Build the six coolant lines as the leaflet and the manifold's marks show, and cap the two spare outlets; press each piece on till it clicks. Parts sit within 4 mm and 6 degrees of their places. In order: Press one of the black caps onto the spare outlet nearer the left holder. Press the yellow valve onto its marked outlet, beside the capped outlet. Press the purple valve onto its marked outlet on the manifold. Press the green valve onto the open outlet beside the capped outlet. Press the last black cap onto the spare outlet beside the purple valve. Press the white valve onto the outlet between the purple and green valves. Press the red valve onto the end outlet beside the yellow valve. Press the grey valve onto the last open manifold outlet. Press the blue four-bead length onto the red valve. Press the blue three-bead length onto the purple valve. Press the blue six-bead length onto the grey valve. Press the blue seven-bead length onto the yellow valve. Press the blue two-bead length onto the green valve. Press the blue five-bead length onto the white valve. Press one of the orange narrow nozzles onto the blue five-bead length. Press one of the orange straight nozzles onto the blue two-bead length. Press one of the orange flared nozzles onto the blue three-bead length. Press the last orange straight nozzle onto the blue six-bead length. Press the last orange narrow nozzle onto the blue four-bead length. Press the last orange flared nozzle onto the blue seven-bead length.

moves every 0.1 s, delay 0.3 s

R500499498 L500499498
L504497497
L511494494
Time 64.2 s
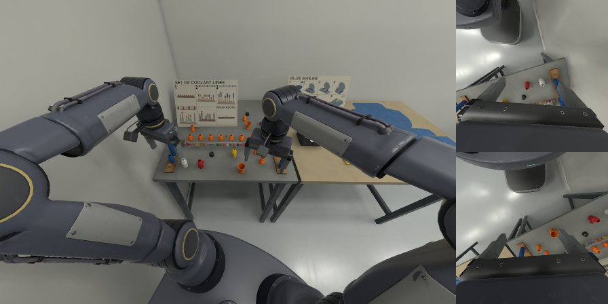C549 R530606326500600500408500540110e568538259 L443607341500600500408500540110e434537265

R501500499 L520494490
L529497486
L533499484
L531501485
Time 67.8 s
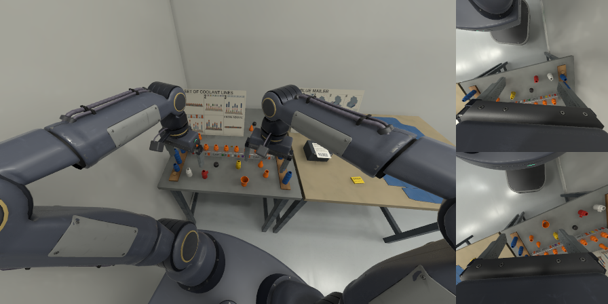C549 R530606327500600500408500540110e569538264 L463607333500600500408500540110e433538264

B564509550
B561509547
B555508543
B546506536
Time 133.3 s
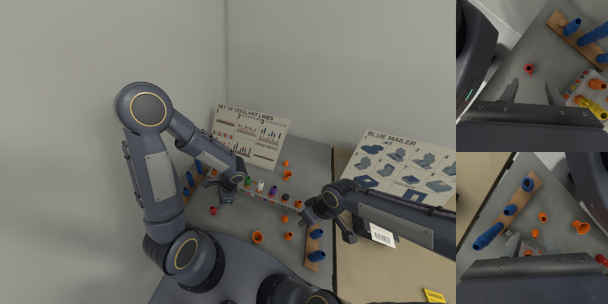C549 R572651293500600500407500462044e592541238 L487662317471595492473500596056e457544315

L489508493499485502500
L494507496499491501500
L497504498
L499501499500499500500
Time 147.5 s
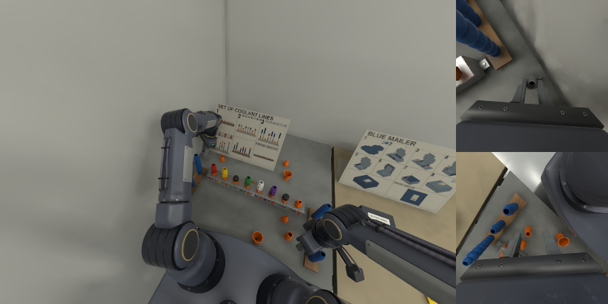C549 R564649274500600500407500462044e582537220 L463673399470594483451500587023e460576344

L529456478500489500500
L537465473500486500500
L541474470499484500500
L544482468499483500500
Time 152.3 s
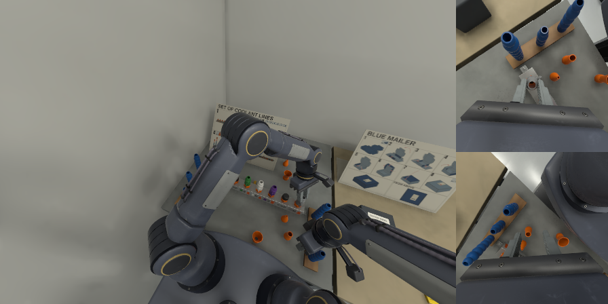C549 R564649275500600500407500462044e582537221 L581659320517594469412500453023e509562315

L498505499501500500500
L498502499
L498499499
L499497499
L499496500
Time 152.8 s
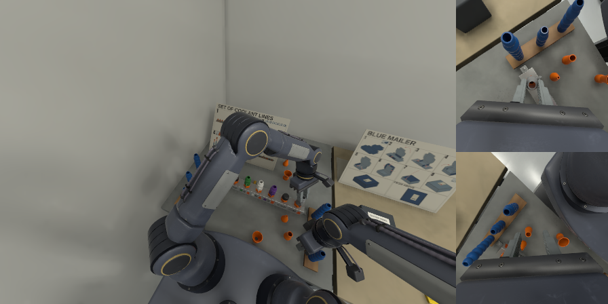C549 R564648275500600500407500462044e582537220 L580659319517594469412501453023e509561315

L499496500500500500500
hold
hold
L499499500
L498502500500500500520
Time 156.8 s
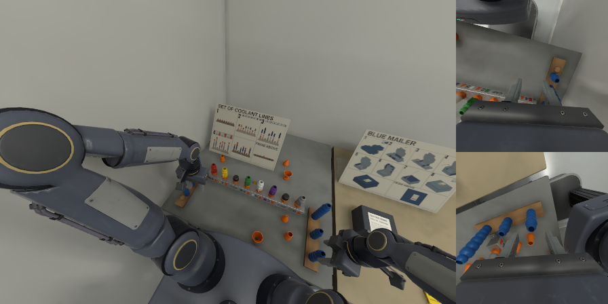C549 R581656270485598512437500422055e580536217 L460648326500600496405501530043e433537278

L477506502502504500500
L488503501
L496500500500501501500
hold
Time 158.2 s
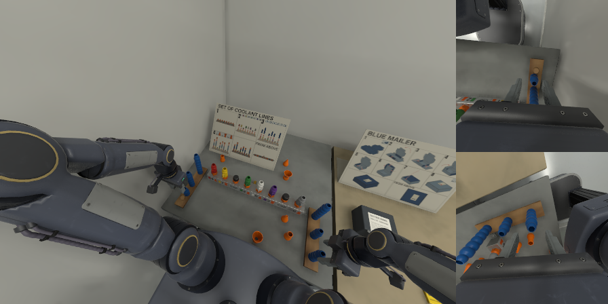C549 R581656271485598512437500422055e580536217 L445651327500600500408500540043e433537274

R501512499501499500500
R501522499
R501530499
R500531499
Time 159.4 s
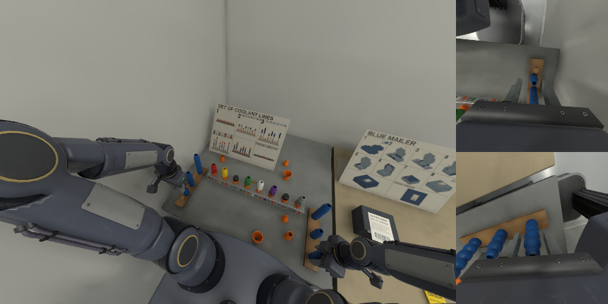C549 R581674271484598512438500422033e597543236 L445651327500600500408500540043e432537274

R500500499500500500500
hold
hold
R500488500
R499476501
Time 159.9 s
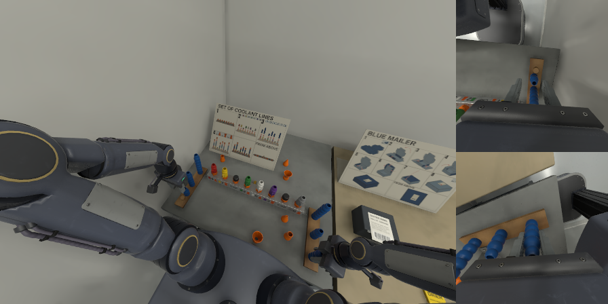C549 R581674270484598512438500422028e597543236 L445651327500600500408500540043e433537274

R493463505
R486458511
R476461520
R468471528
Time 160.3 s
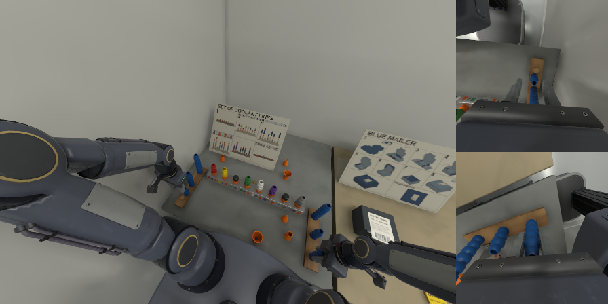C549 R581667271484598512437500422028e589539226 L445651327500600500408500540043e432537274

R464479534
R462484535
R461487536
R460488536
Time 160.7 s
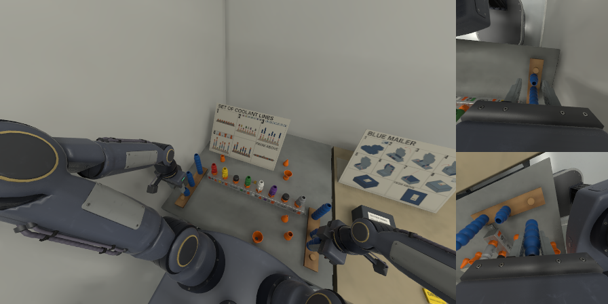C549 R571653280485598512438500422028e584537222 L445651327500600500408500540043e433537274

R460490535
R460490536
R461490535
R462489535
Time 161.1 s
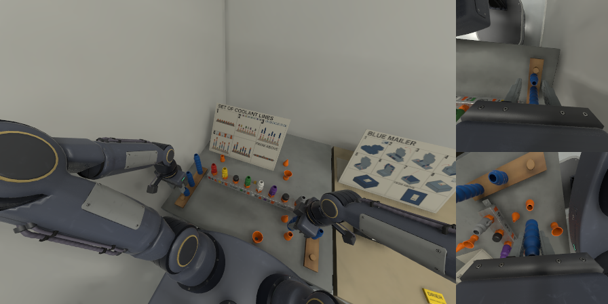C549 R554647296485598512438500422028e587538237 L445651327500600500408500540043e433537274

R461489535
R461489535
R461489535
R462489535
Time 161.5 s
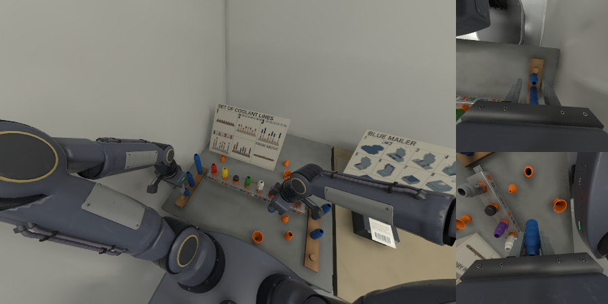C549 R538643311485598512438500422028e584541255 L445651327500600500408500540043e433537274

R462489534
R462489534e478513534
R462489534
R461489535
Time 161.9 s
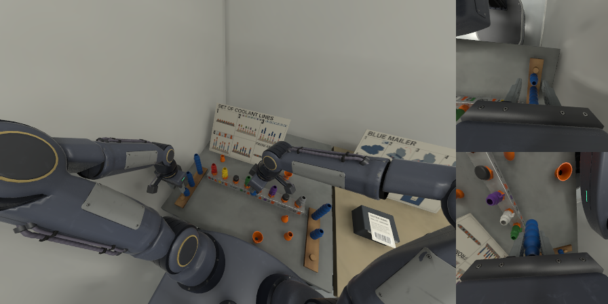C549 R521638327485598512438500422028e575545270 L445651327500600500408500540043e433537274

R462490534
R462490534
R461490535
R462492534
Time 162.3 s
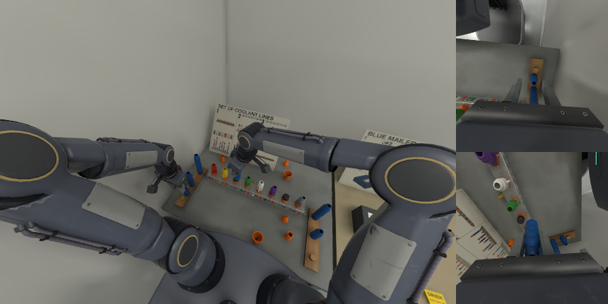C549 R504634342484598512438499422028e564552283 L445652327500600500408500540043e433537273

R467496530
R471499526
R480504518
R489508510
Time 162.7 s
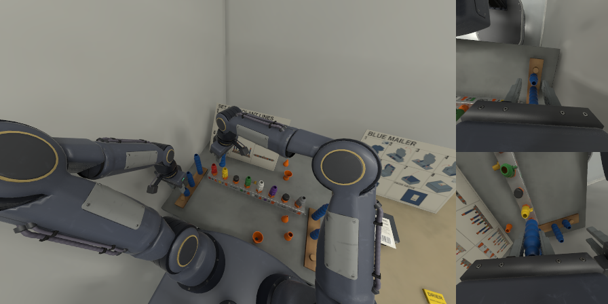C549 R488631357485598512438499422028e548562294 L445651327500600500408500540043e433537273

R496505504
hold
R501499499
hold
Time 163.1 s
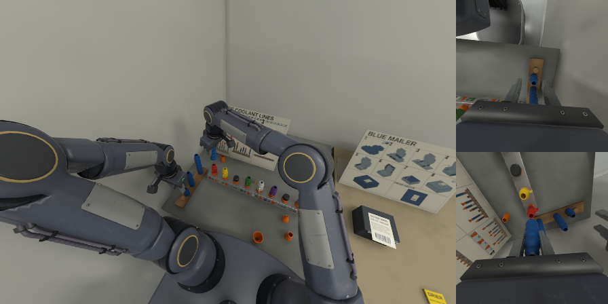C549 R480634364484598512438500422028e541568298 L446651327500600500408500540043e433537273

hold
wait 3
R501498497
hold
hold
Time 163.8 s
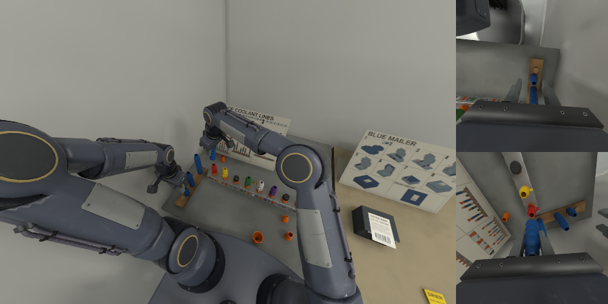C549 R480634364484598512438500422028e541568298 L446651327500600500408500540043e433537273

hold
R500511498
R500523498
R501529498501500500500
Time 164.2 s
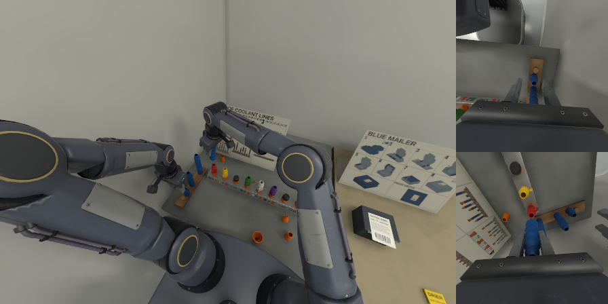C549 R480633364484598512438500422028e541568297 L446651327500600500408500540043e433537273

R501526498
R500522498
R500516499
R501513499
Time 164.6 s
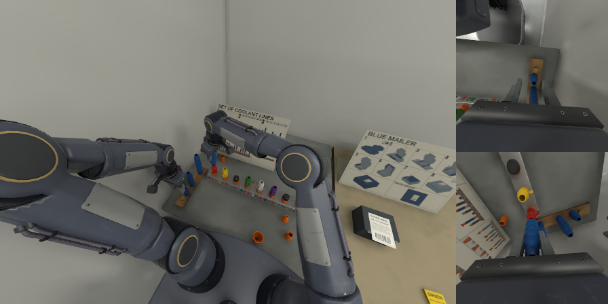C549 R480645363484598513438500422028e541570299 L445651327500600500408500540043e433537273

R501511498
R501512498
R501516499
hold
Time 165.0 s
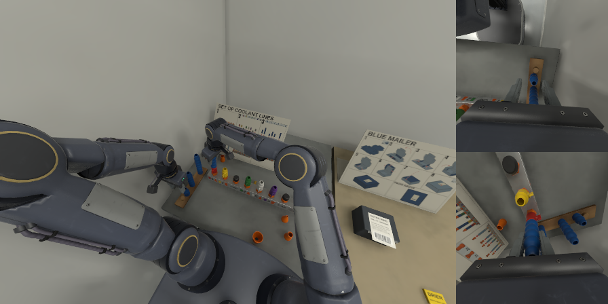C549 R480649364484598513438501422028e541572300 L445651327500600500408500540043e433537274

R500516498
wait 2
R501511498
R501508498499500499516
R501507498
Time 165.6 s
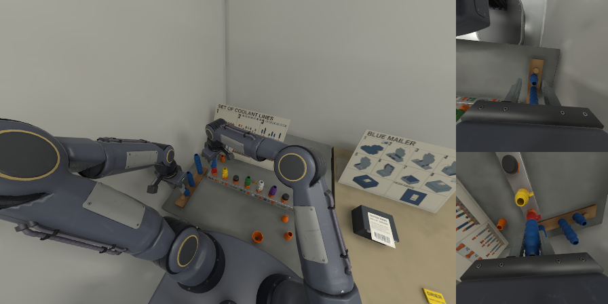C549 R480650364484598514438501422028e541572301 L445652327500600500408500540043e433537275

hold
hold
hold
hold
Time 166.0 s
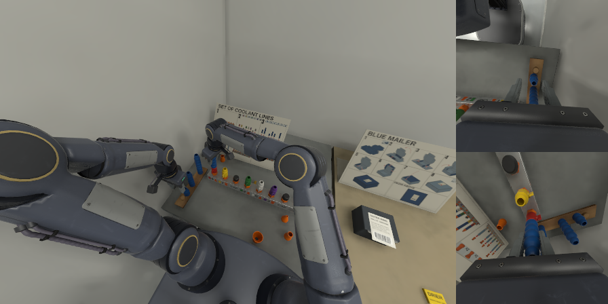C549 R480650364484598513438500422028e541572300 L445651327500600500408500540043e433537274

R501497498
hold
hold
hold
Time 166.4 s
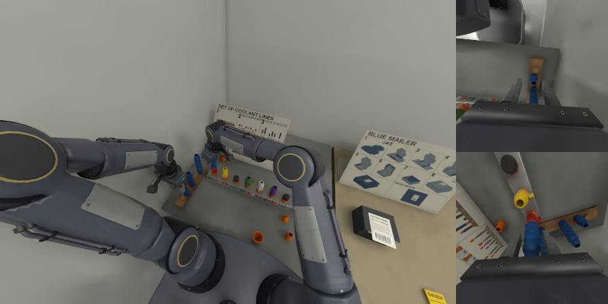C549 R480652363485598513438500422044e541573300 L446651327500600500408500540043e433537273

R501488498
R502474498500500500511
R506460495500502500500e508486492
R512453491500504500500
R521454485499507500500
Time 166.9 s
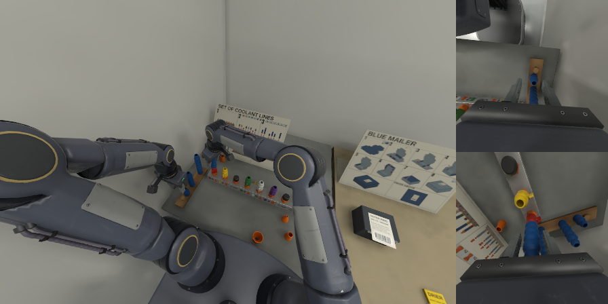C549 R481648363485598513438500422044e541571299 L446651327500600500408500540043e433537273

R530461480499510499500
R538475474498512498500
R543488471498514498500
R545499470498515499500
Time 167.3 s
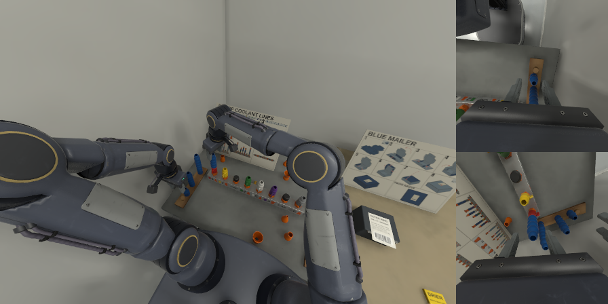C549 R487630359486598513432500427055e549560292 L446651327500600500408500540043e433537273

R546507468498516499500
R546512468497515498500
R544515469497515498500
R544516469498515499500
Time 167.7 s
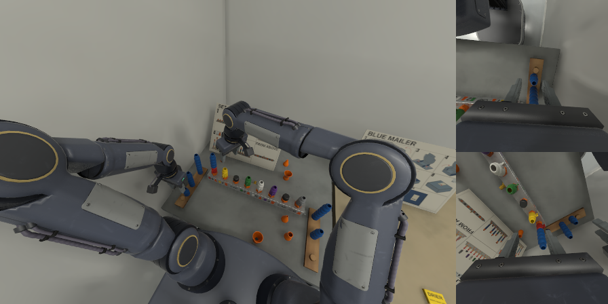C549 R505626347491599514418500443055e562548280 L445651327500600500408500540043e433537273

R545516469498515499500
R544515469497514499500
R543515470497514499500
R545516469498515499500
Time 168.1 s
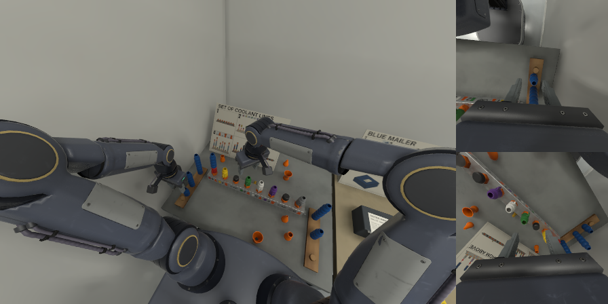C549 R524633334495599512407500463055e571543268 L445651327500600500408500540043e433537274

R543515469498515500500
R543515469497515500500
R543515470497514500500
R543516470498514500500
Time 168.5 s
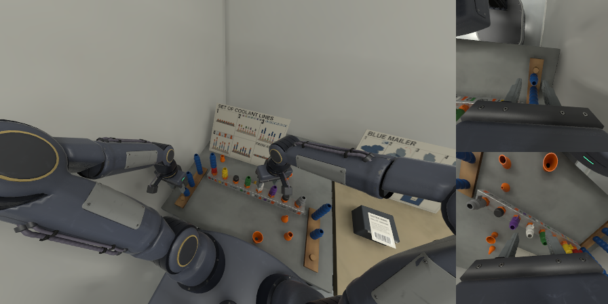C549 R543640322499600510401500484055e577539257 L445651327500600500408500540043e433537274

R544516468498515500500
R543516469497515500500
R543517469497514500500
R543518470498514500500
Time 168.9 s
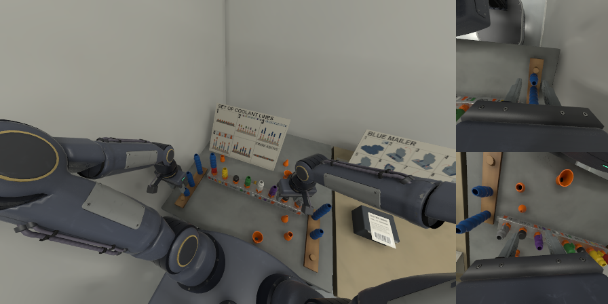C549 R561647309500600506400499506055e582538247 L445651327500600500408500540043e433537274

R542518470498514500500
R535517474498512500500
R528515480498510500500
R519513486499507500500
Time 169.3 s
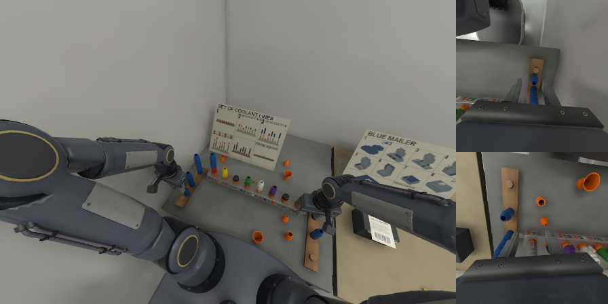C549 R580654297500600503404499527055e586539241 L445651327500600500408500540043e433537274

R511511492499504499500
R504506495
hold
R500499499
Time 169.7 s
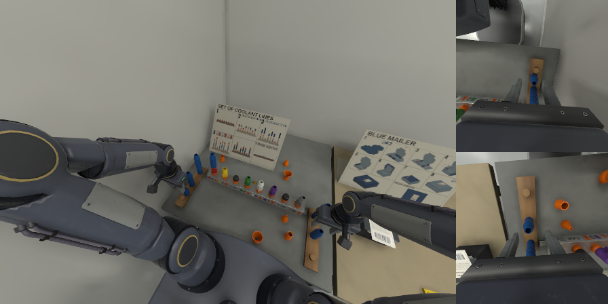C549 R590661289500600501408499540055e589540242 L445651327500600500408500540043e432537274

hold
hold
hold
hold
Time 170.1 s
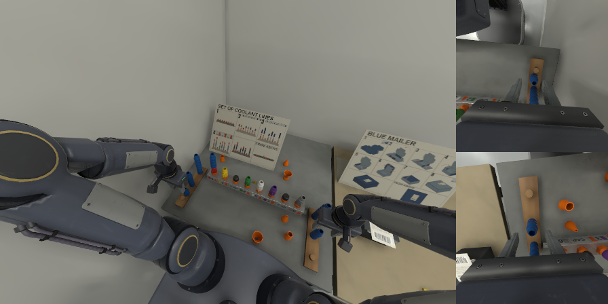C549 R591662289500600500408500540055e589540243 L445651327500600500408500540043e433537274

hold
R499500500
R499500501
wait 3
R500508498
R500517498500500501500
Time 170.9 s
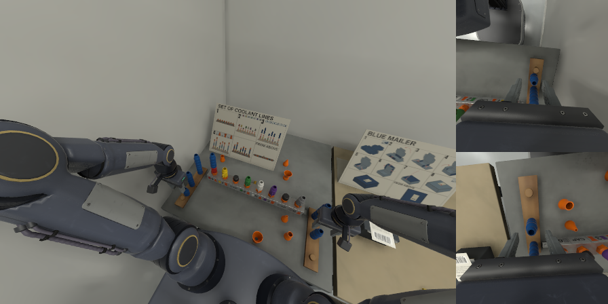C549 R591662289500600500408500540055e589540243 L445651327500600500408500540043e433537274

R500526499
R500531499
R500528499
R500522499501500500460
